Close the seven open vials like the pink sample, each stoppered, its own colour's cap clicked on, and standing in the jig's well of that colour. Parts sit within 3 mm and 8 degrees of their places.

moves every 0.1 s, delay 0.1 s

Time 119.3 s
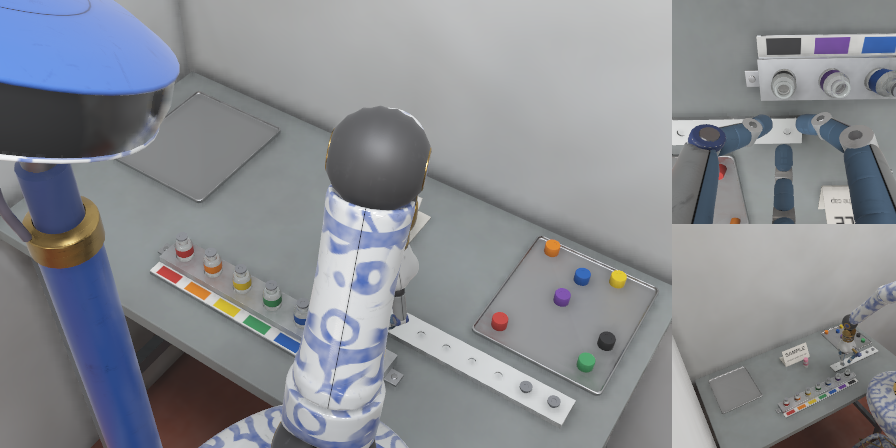C545 R516755456499600500458500591027t500479647i519511647m481511647e507631402

R552510480499502499500
R552510481500502499500
R551510481500502499500
R550511481500502499500
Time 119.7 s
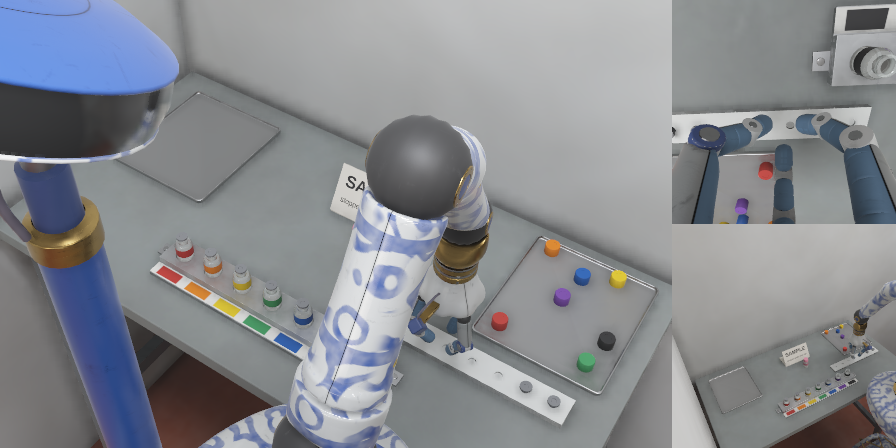C545 R539759448499600500461499592027t500479647i519511647m481511647e517633402

R549511482
R546512483500501499500
R536512486500501499500
R525511490
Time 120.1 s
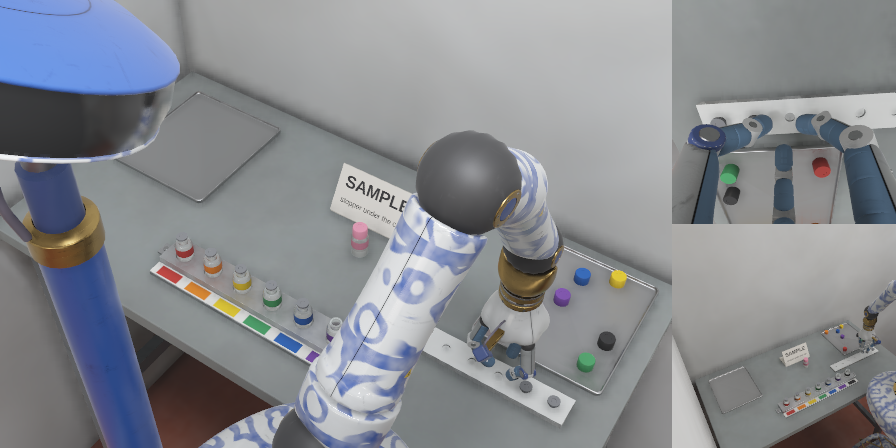C545 R561764440499600500462499593027t500479647i519511647m481511647e529637401

R513506495500501499500
hold
hold
hold
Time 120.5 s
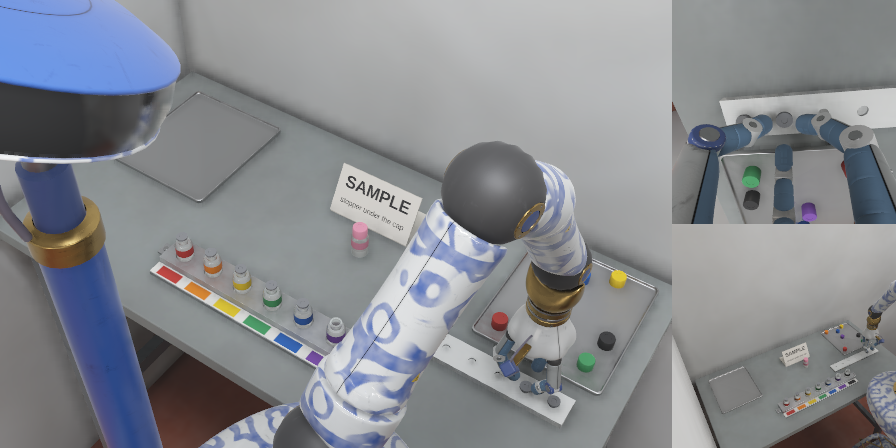C545 R567767438500600500464500593027t500479647i518511647m481511647e533640401

hold
R500507500
R500513500
R500515500
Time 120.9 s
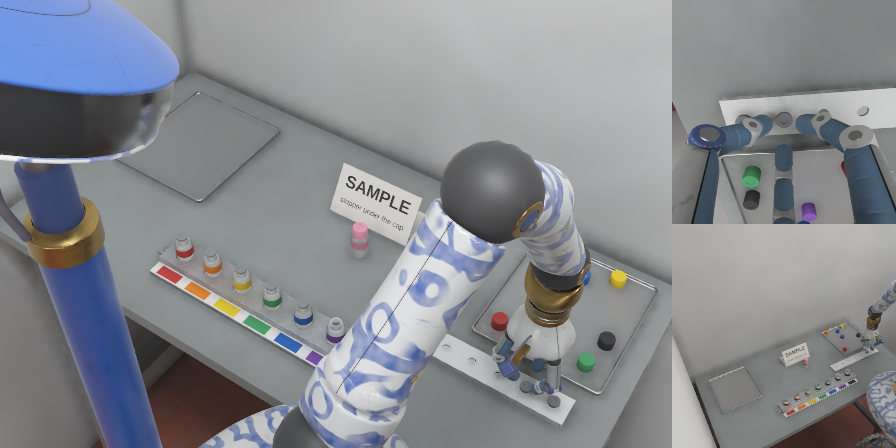C545 R567768438500600500464500593027t500479647i518511647m481511647e534640402

R500513500
R499508500
R500503500500500500500
Rt500503500i497499500m503499500
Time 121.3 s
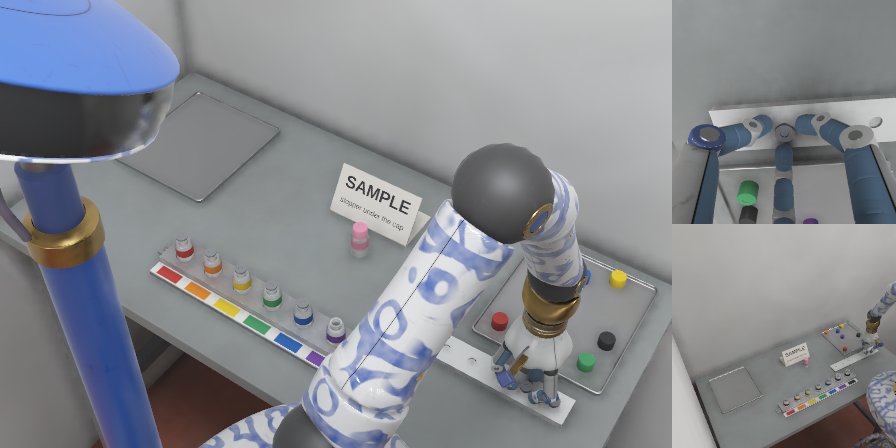C545 R567774438500600500464500593026t500479647i518510647m481511647e536643404

R500501500t500505500i495497500m504498500
Rt500505500m504498500
Rt500505500i495497500m504497500
Rt500505500i496497500m504497500
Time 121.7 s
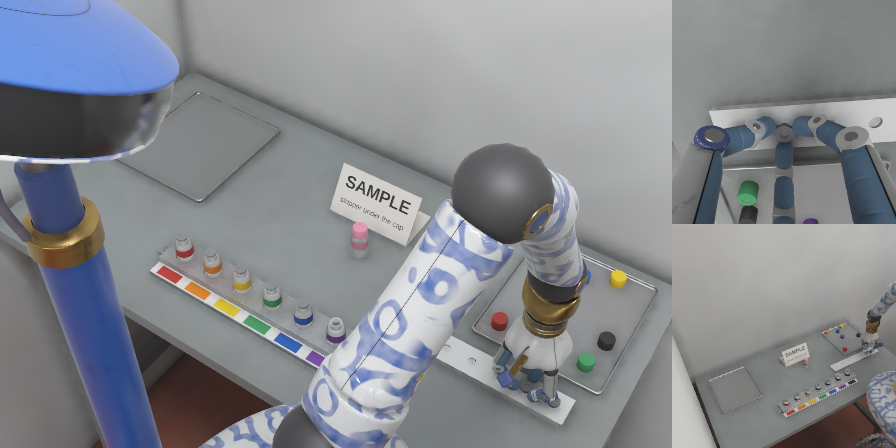C545 R567774437500600500464500593019t500483647i515508647m484509647e536643404

Rt500501500i499499500m501499500
Rt500504498i495497497m505497497
Rt500507496i491495495m509495495
Rt500509495i488493493m511494493
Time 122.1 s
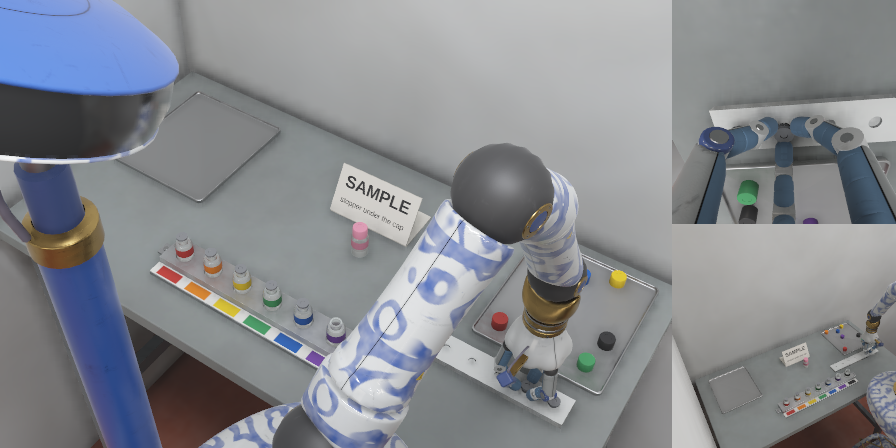C545 R567773438500600500464500593016t500485647i513508647m486508647e536643404

Ri489494494
hold
Rm510494495
hold
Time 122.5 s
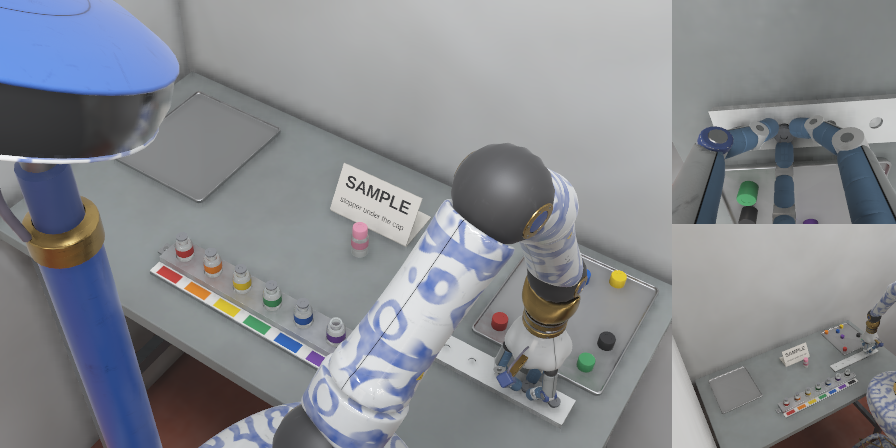C545 R567774437500600500464500593014t500486646i513507646m487508646e536643404

R500499500
R498488501
R493476502
R480468506
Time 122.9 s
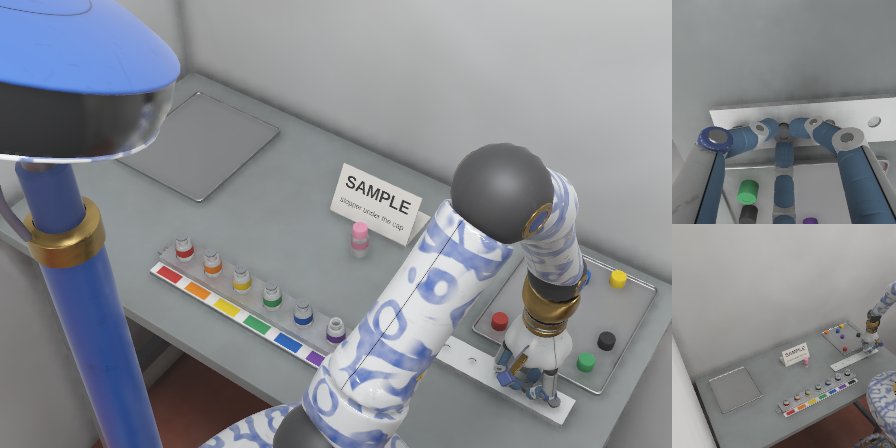C545 R567772438500600500464500593014t500486646i512507646m487508646e535642403

R468466510500499500500
R457473514
R450482516499498501500
R448491517499498501500
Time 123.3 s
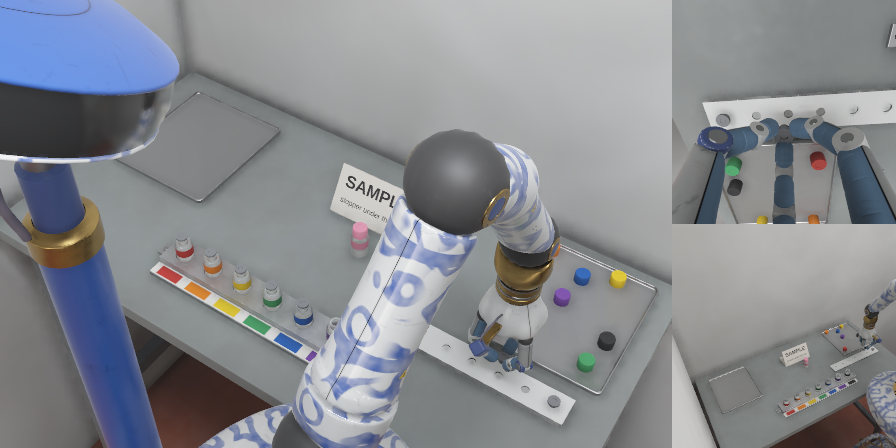C545 R554759441501600501463500593014t500486646i512507646m487508646e522634399

R447496517500498501500
R446499517500498501500
R446499517500497501500
R447500517
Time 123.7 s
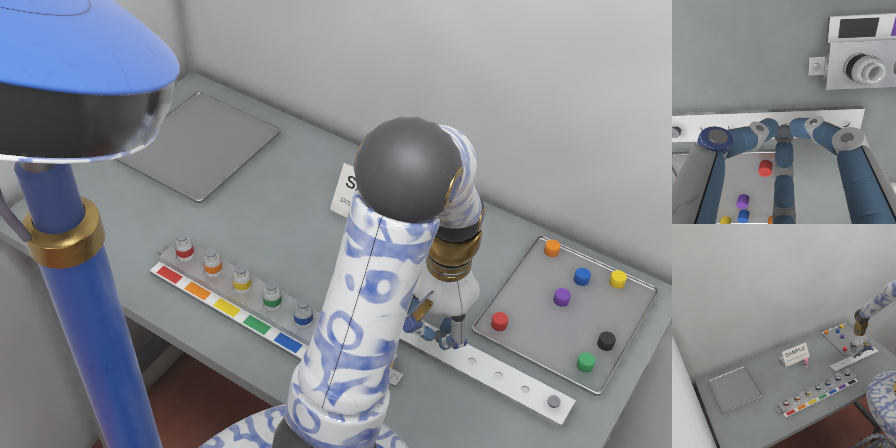C545 R531756448501600500460500592014t500486646i512507646m487508646e512631399

R448500517500498501500
R449501517500498501500
R452502516500498501500
R462505512
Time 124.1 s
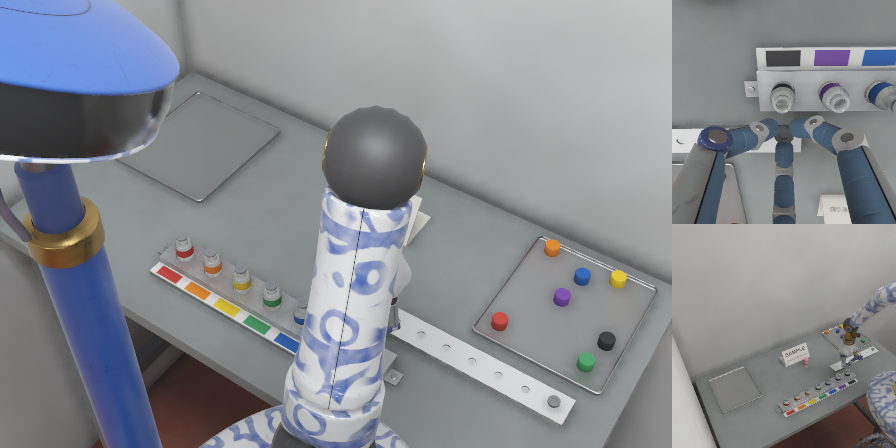C545 R508756455500600500457501590014t500486646i512507646m487508646e505631403

R473506508
R486504505501499500500
hold
hold
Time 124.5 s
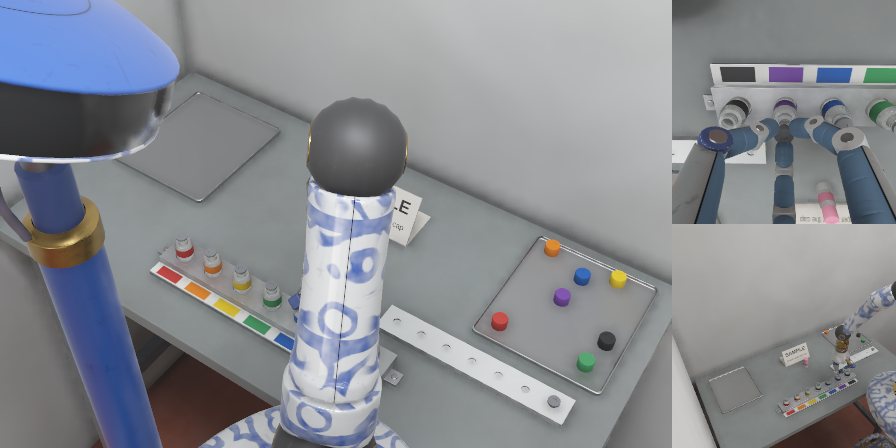C545 R496758459500600500456501590014t500486646i512507646m487508646e501632408

R501500500500500501500
hold
hold
hold
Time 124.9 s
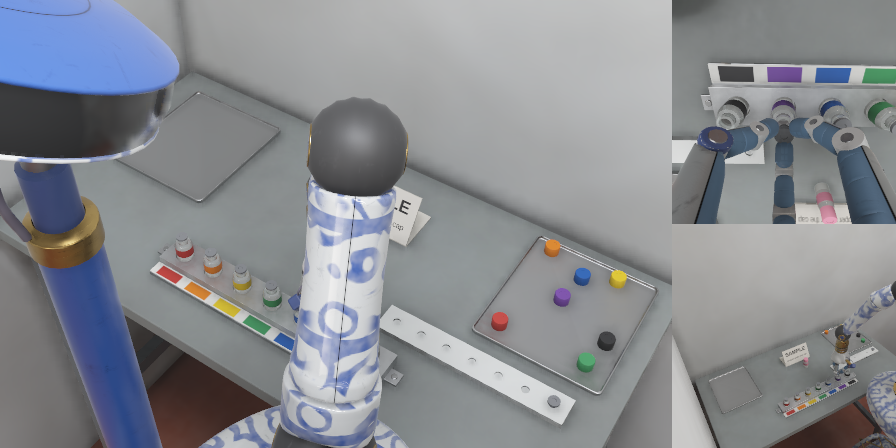C545 R496758459500600500455500590014t500486646i512507646m487508646e502632408

R500502500
R501504499
R501504499
R500503500
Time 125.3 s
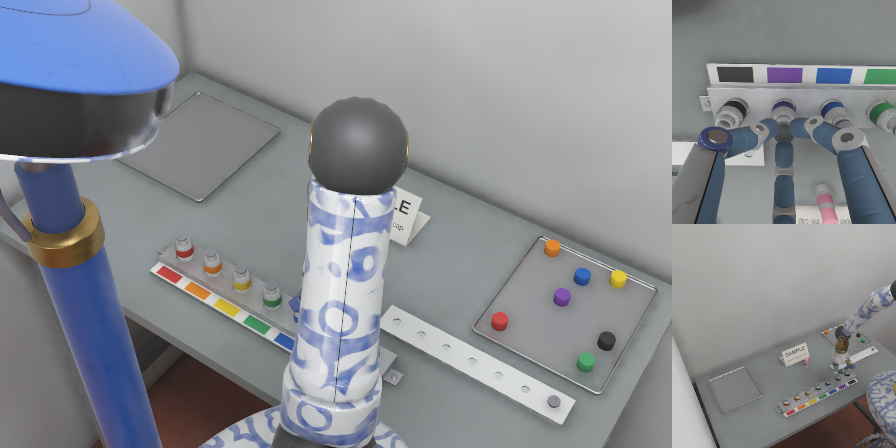C545 R496759459500600500455500590014t500486646i512507646m487508646e502633408

R500503500
R500503500
hold
R500501500
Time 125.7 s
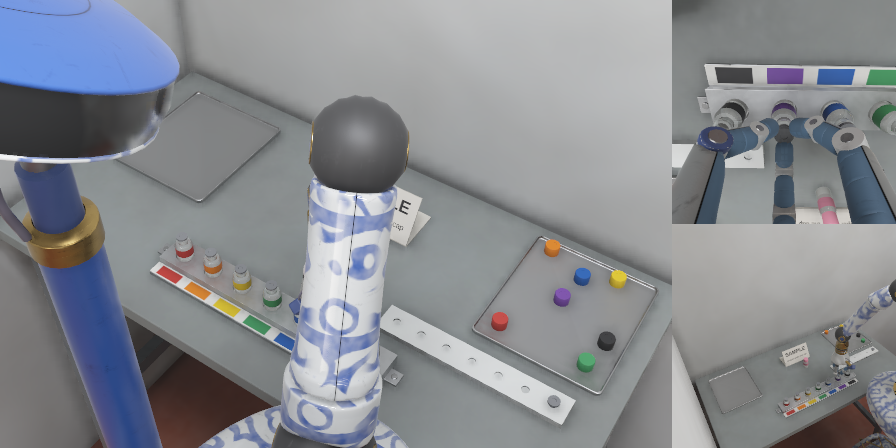C545 R496761459500600500455500590014t500486646i512507646m487508646e502633410

hold
hold
R500502500t500506498i491496496m507495497
R500504500t500502499i497499499m502498499
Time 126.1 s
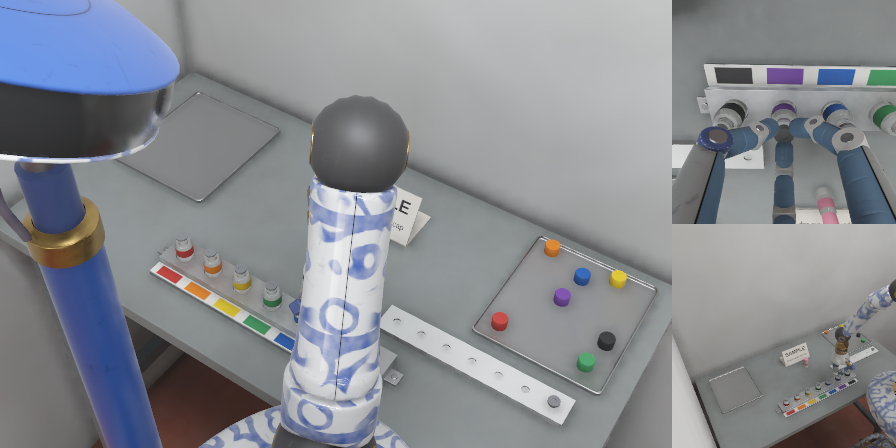C545 R496761459500600500455500589014t500486646i512507646m487508646e502633410

Rt500499500i501500500m499500500
Rt500499500i501500500m499501500
Rt500498500i502501500m499501500
Rt500498500i502501500m498501500
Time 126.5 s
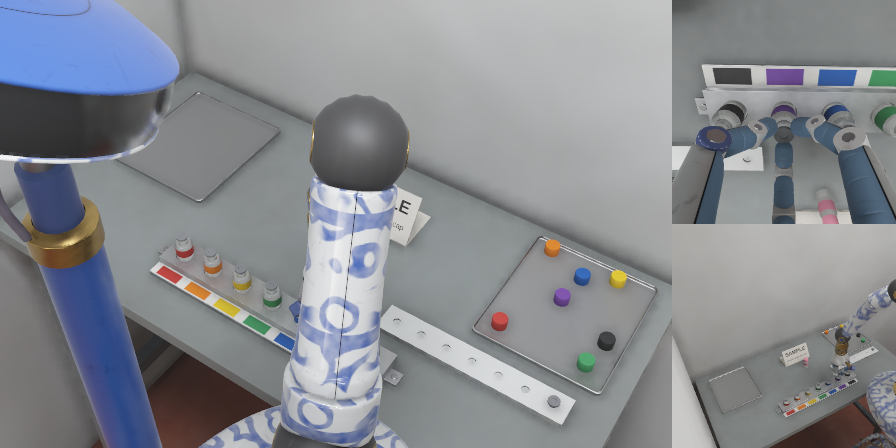C545 R496762459500600500455500589017t500484647i514508647m485509646e502634411

Rt500496500i504502500m497502500
R501498499
R503489498t500497500
R509479496i502501500
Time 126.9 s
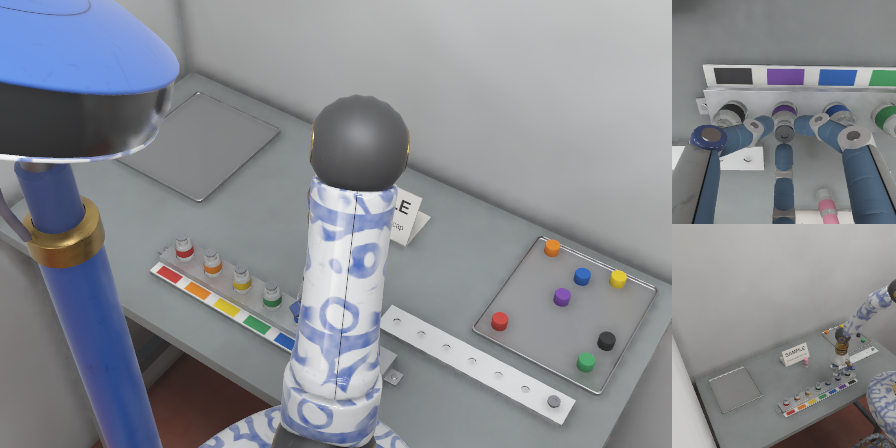C545 R496761459500600500455500590024t500480647i517510647m482510646e502634410

R524477491t500499500
R539481486
R547491483
R550500482
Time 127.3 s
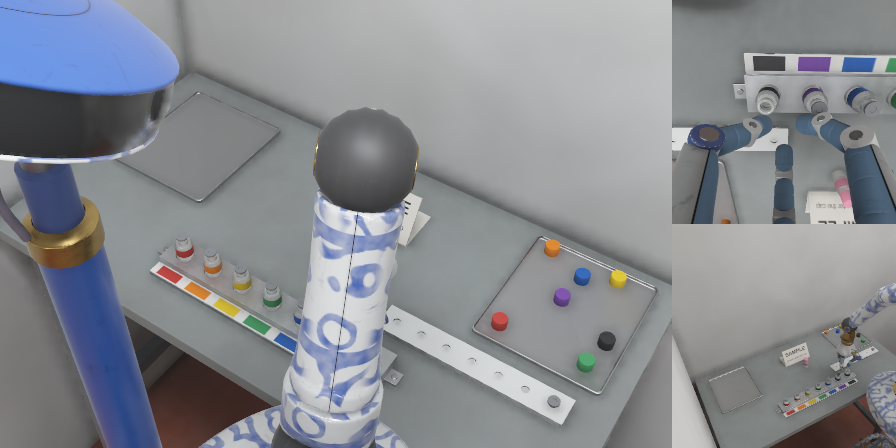C545 R509753455499600500455499589026t500479647i518511647m482511646e504630401

R550506482
R550508482
R551510482
R550510481
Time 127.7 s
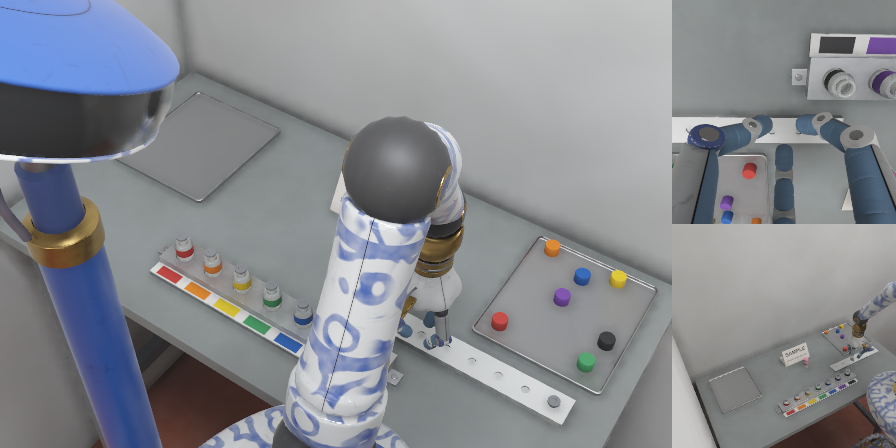C545 R528755448499600500455499589026t500479647i519511647m482511646e510630398

R550510482
R550510482
R550511482
R549511482
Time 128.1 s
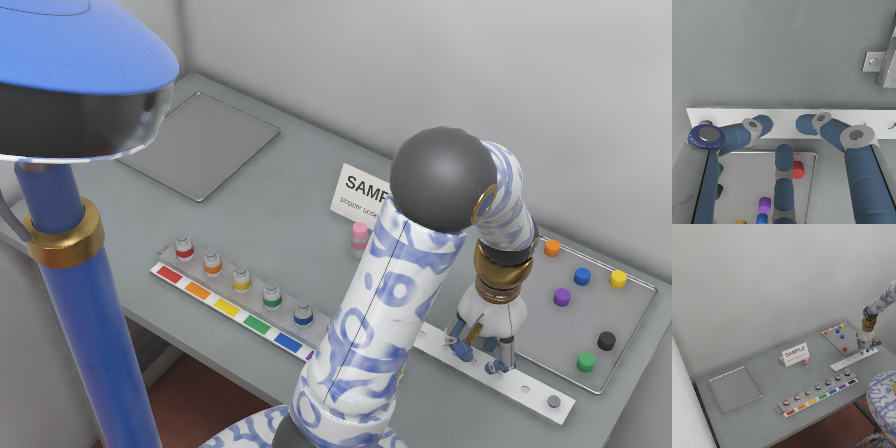C545 R552760440499600500455500589026t500479647i519511647m482511646e521633398

R547511483
R544512485
R535512488
R524510492
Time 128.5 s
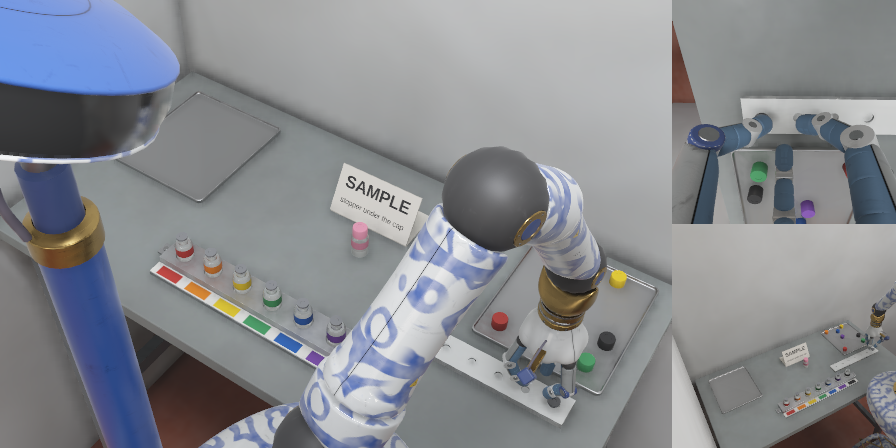C545 R572765433499600500455500589026t500479647i519511647m482511646e533638398

R512506496
hold
hold
hold
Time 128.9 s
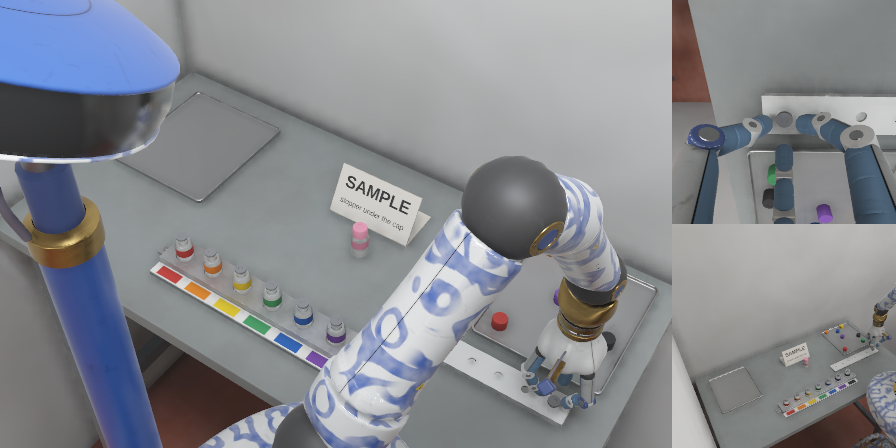C545 R577767431500600500455500589026t500479647i519511647m482511646e538641398

hold
R500507499
R500513499
R500515499
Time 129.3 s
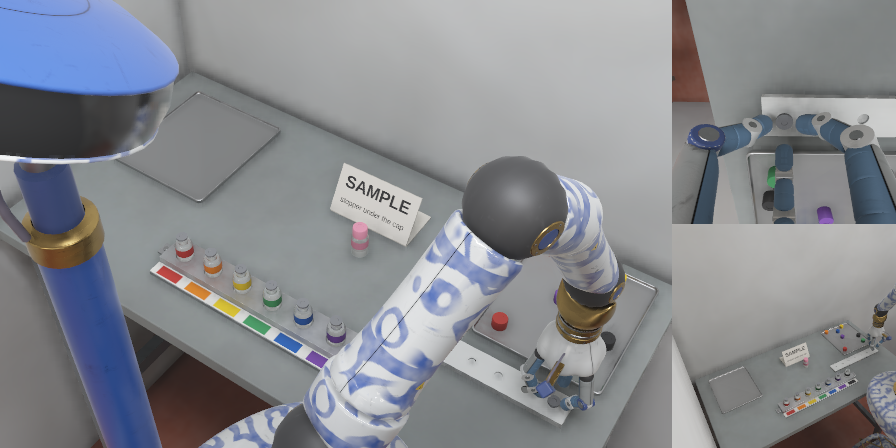C545 R577769431500600500455500589026t500479647i519511647m482511646e538642398

R499513500
R499508500
hold
Rt500503500i498499500m502499500
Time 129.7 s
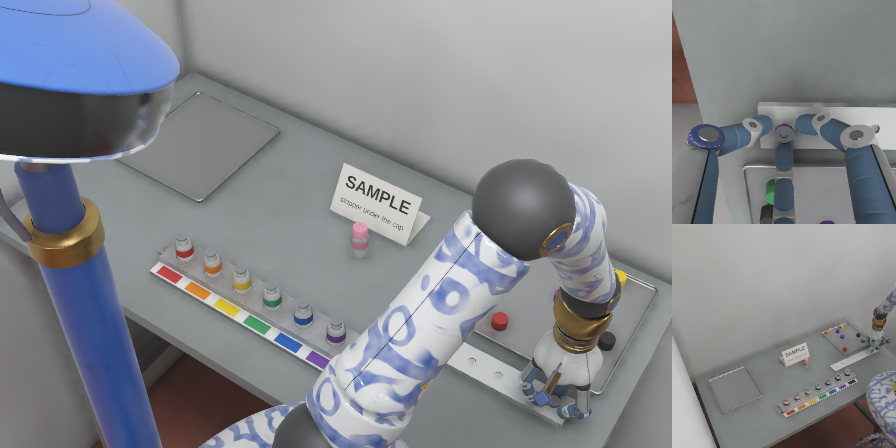C545 R577774431500600500455500589026t500479646i519511646m482511646e541644400

R500501500t500505500i496498500m504498500
hold
Rt500505500i496498500m504498500
Rt500505500i496498500m504498500
Rt500505500i496498500m504497500
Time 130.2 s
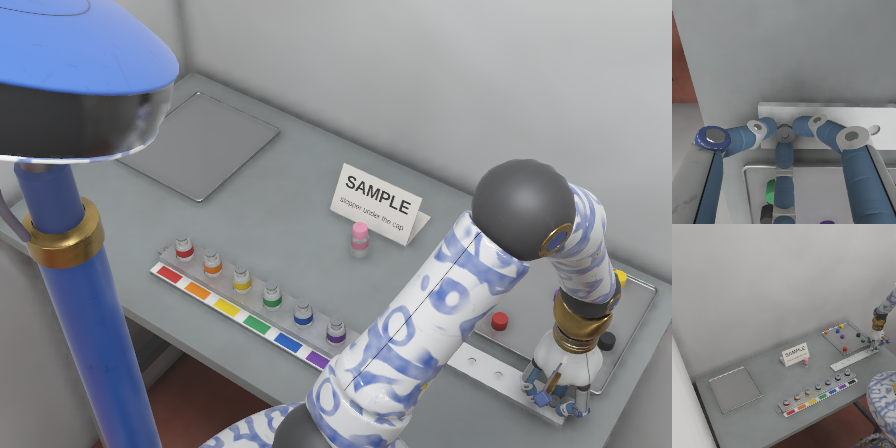C545 R577774431500600500455500589018t500484647i515509646m485509646e541644400

Rt500502498i497498498m503498498
Rt500505497i493496496m507496496
Rt500508495i489493493m511494493
Ri490494494
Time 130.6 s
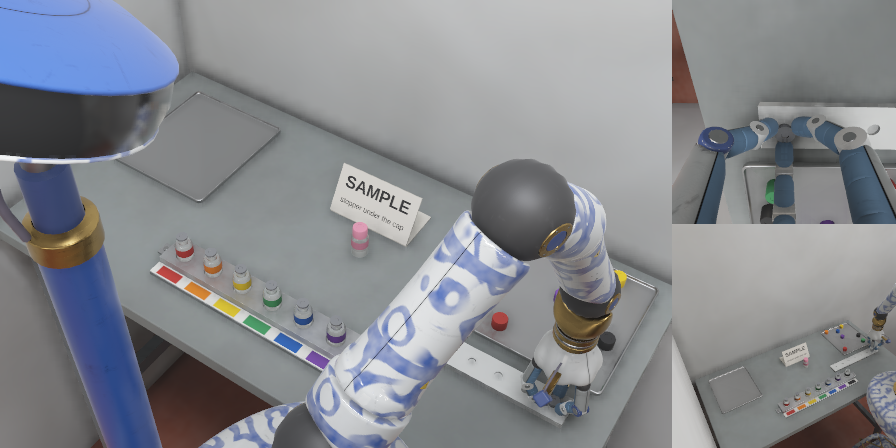C545 R577774431500600500455500589015t500485646i514508646m486508646e541644400

Ri490494495m510495495
Rt500507497
hold
hold
R498489501
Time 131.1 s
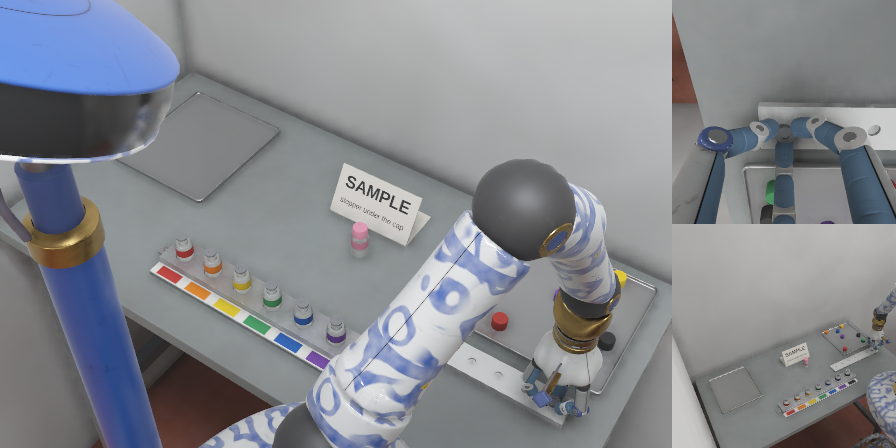C545 R577774431500600500455500589014t500486646i514508646m487508646e541644400

R494477502
R482468505
R470466509
R459472512
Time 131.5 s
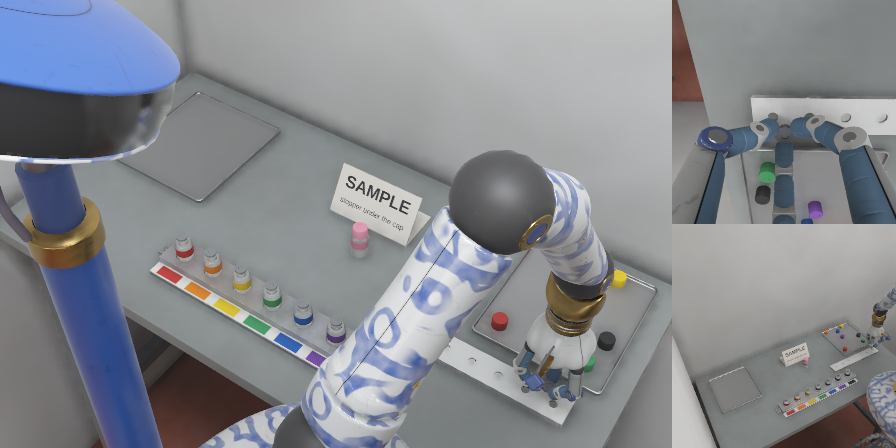C545 R571763433500600500456500590014t500486646i513508646m487508646e535639397

R453482514
R450490515
R449495516
R448498516
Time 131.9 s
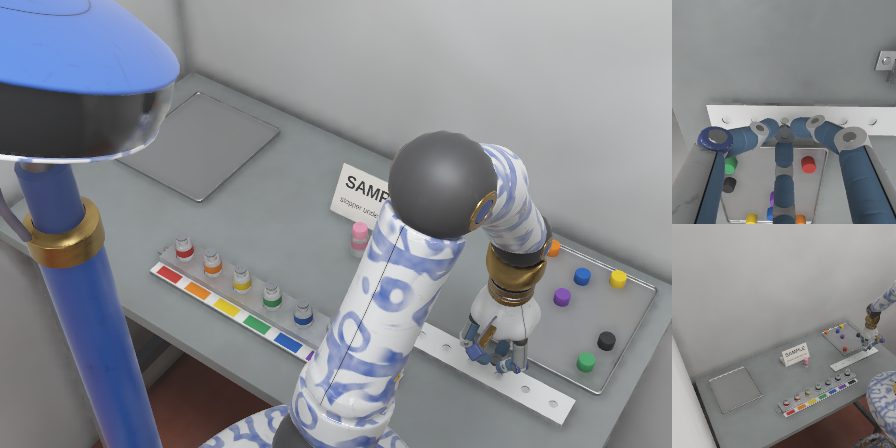C545 R551756438501600500455500590014t500486646i513508646m487508646e521632395

R448499516
R449500516
R449501515
R451501515
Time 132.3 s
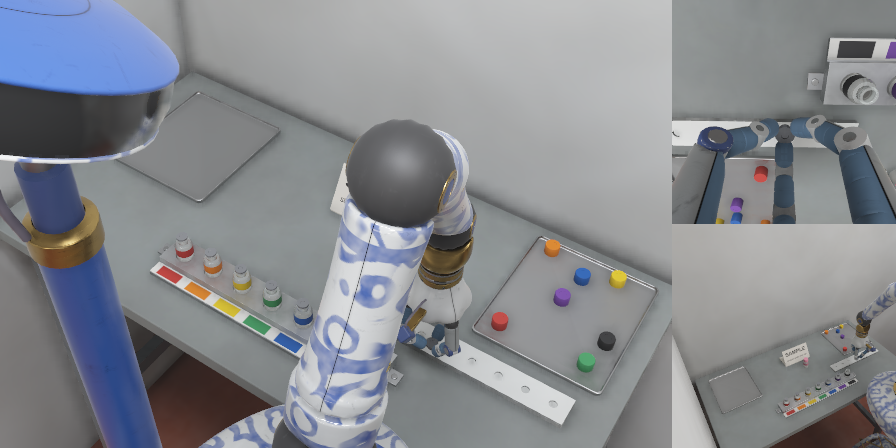C545 R529756445501600500455500590014t500486646i513508646m487508646e511630397

R454502514
R463504511
R474506508
R487504504
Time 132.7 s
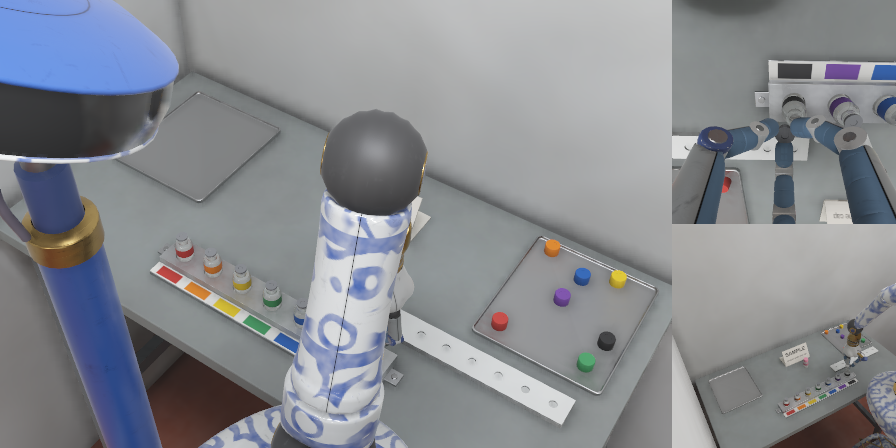C545 R512757450501600500455501589014t500486646i513508646m487508646e506630400

hold
R500500500
hold
hold
R502502500
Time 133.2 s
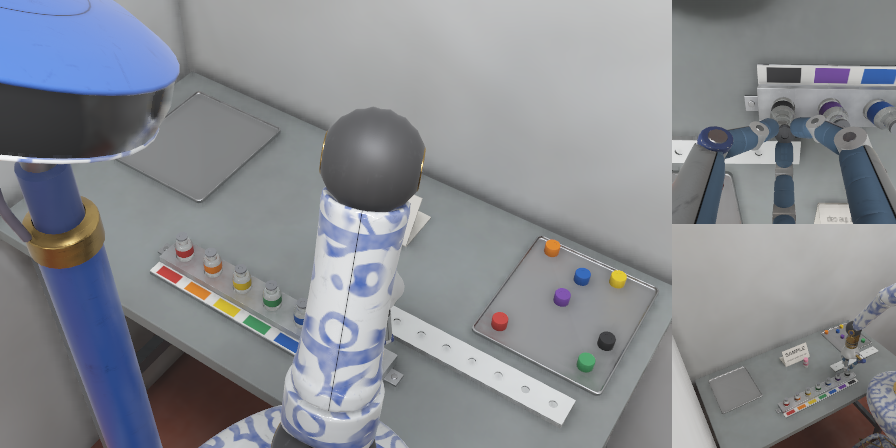C545 R508758451500600500455500589014t500486646i513508646m487508646e505630402

R502504499
R502505499
R501504499
R500503500
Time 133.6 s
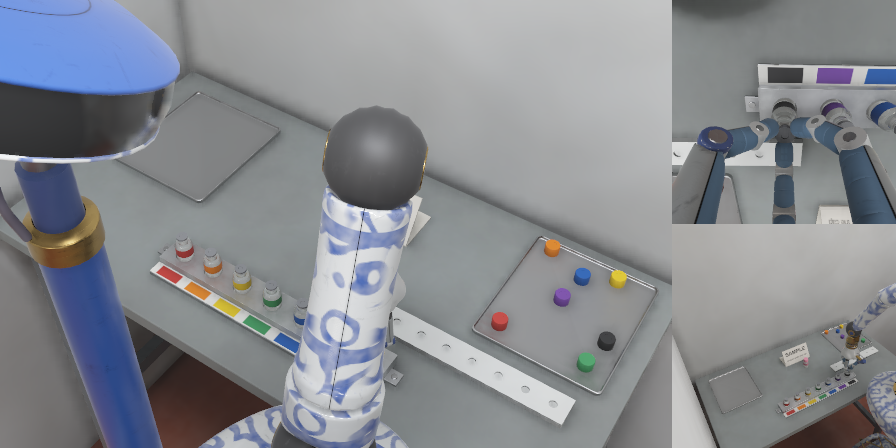C545 R509759450500600500455500590014t500486646i513508646m487508646e506631403

R499503500
hold
hold
hold
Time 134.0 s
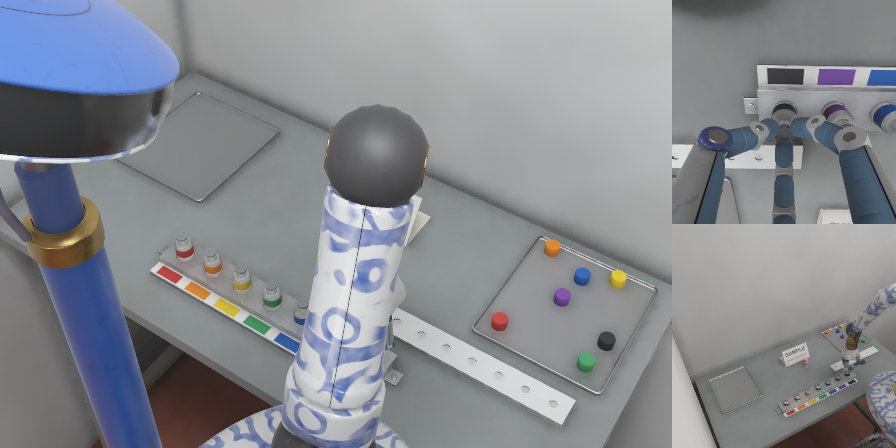C545 R509761450500600500455500589014t500486646i513508646m487508646e506631404

R500502500t500504498i495497498m505498498
R500504500t500501500i499500500m501500500
Rt500499500i501500500m499500500
R500501500t500498500i501501500m499501500
Rt500497499i502501499m498501499
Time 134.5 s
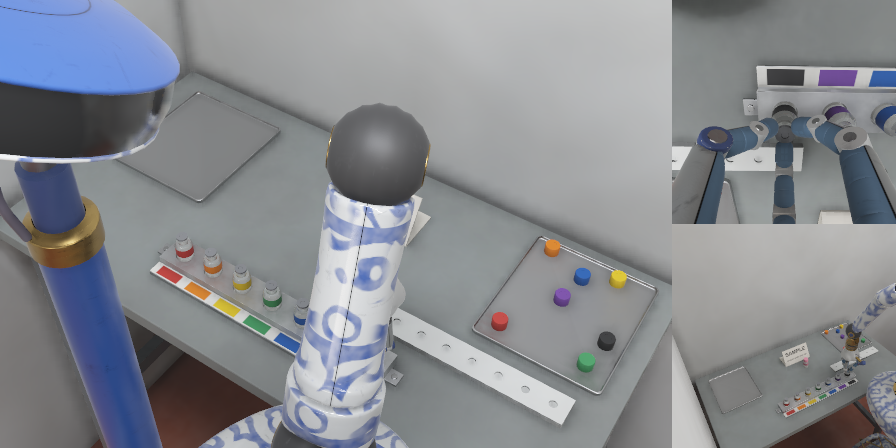C545 R509762450500600500455500589016t500485646i515509646m486508646e506631405

Rt500497500i502501500m498501500
Rt500497500i503501500m497502500
R501498500t500496500i503501500
R503490501t500493500i505503500m495503500
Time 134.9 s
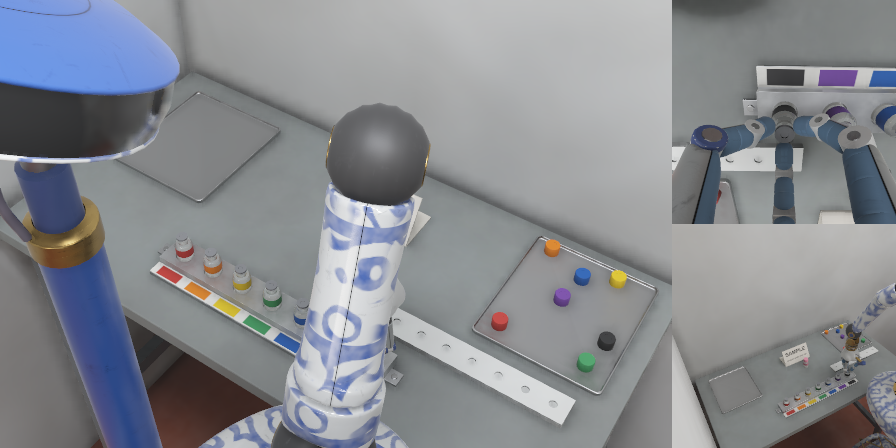C545 R509762450500600500455500589022t500482646i517509646m484509646e506632405

R508484503m495503500
R522487507t500496501
R537495513m498501501
R545502516
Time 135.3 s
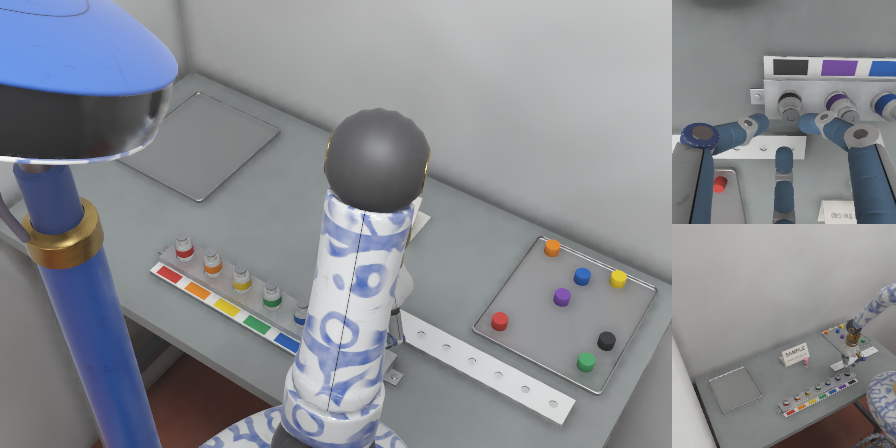C545 R513757452500600500455500589033t500475646i521512646m479512646e507630402

R546506516
R546507515
R546508515
R545508515
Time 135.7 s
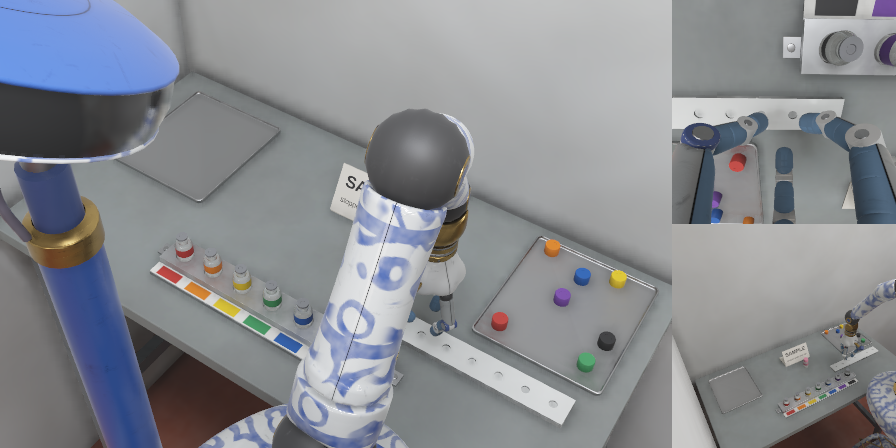C545 R533759459499600500455500589034t500475647i521512646m478513647e517635407

R544509516
R543509515
R540510514
R531510510
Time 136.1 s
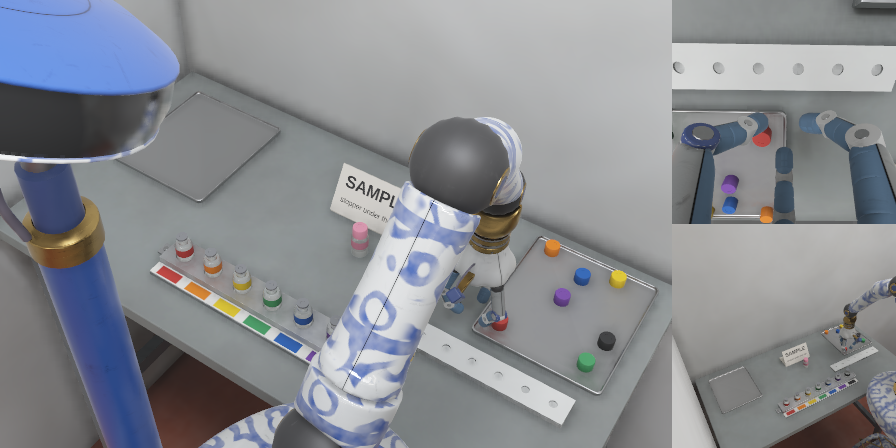C545 R552763466499600499455500589034t500475647i521512646m478513647e528643413

R520509507
R509505504
R503501501
hold
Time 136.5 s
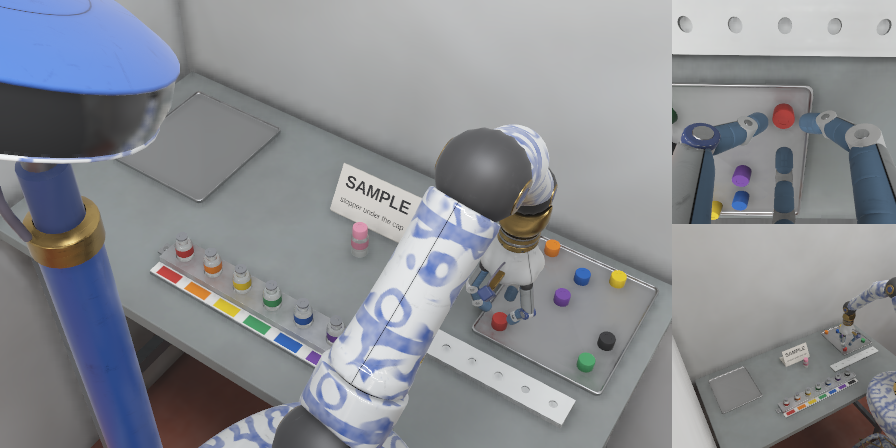C545 R562767469499600500455500590034t500475647i521512646m478513647e534648416

hold
hold
R499508500
R499516499t500502500i499499501m501499500
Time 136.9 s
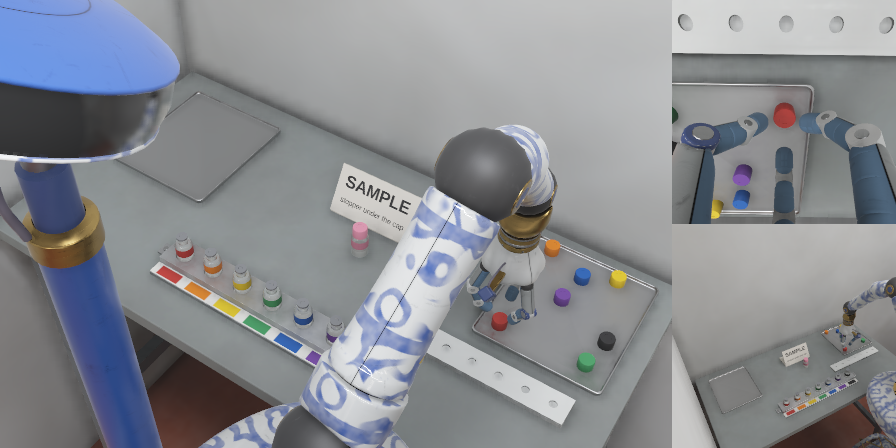C545 R562766469500600500455500590034t500475647i521512646m478513647e534648416

R500519499t500504499i497498499m505497498
R500515499t500502500i499499501m501499500
R500509500
Rt500499500i501501500
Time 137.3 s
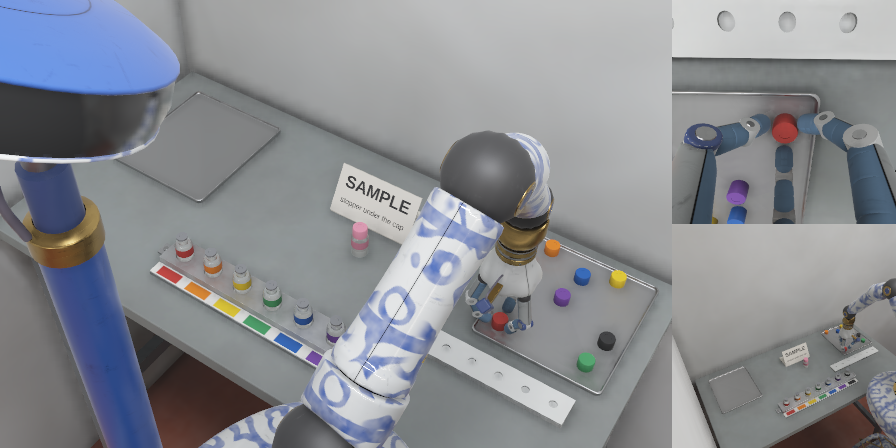C545 R562774469500600500455500590029t500477646i520511646m481511646e535652419

hold
Rt500503500i497498500m502499500
Rt500509500i492495500m505497500
Rt500510500i491495500
Rt500505500i495497500m505497500
